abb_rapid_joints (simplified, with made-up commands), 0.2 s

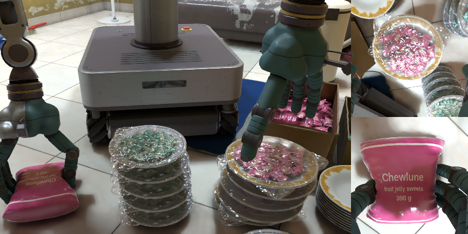R joints 50 117 6 44 20 -7 5, 539 -364 48, 29 2 -96, 14 -99 2, 114, tips 0 -81 232, 37 67 235, 0 61 235, -37 66 235. L joints 1 103 -32 58 35 25 108, 666 220 257, -4 -4 -100, 71 -71 0, 202, tips 0 132 224, 37 -130 226, 0 -130 226, -37 -130 226. Torso joints 7. Camera 1294 -86 626, -88 11 -46, 12 99 0
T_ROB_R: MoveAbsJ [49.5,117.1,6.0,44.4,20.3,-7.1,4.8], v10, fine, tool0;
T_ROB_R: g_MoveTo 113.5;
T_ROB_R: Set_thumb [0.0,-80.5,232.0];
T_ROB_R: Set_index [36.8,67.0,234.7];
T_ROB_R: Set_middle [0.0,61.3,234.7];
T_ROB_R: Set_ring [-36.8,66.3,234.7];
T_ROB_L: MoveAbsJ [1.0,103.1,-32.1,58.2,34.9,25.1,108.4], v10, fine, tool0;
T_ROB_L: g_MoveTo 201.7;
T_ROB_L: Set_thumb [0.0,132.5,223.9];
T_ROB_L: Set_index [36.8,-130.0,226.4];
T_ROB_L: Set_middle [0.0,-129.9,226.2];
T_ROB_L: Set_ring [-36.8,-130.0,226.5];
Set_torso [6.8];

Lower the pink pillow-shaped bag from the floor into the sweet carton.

T_ROB_R: MoveAbsJ [49.7,117.0,6.3,44.5,20.1,-7.1,4.8], v10, fine, tool0;
T_ROB_R: g_MoveTo 94.5;
T_ROB_R: Set_thumb [0.0,-66.7,231.8];
T_ROB_R: Set_index [36.9,58.7,234.4];
T_ROB_R: Set_middle [0.0,52.6,234.0];
T_ROB_R: Set_ring [-36.9,57.7,234.5];
T_ROB_L: Set_thumb [0.0,131.9,224.0];
T_ROB_L: Set_index [36.9,-130.0,226.1];
T_ROB_L: Set_middle [0.0,-130.4,225.7];
T_ROB_L: Set_ring [-36.9,-130.0,226.6];
